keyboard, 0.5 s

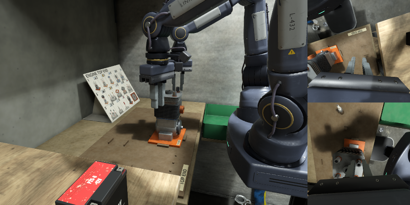R 102 206 835, 0 100 0, 100 0 -6, 21. L 10 191 577, 0 100 0, -63 0 -78, 21. Base. Camera 1242, 0 31 95, 100 1 0

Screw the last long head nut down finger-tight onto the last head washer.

R> f1 e2 x21
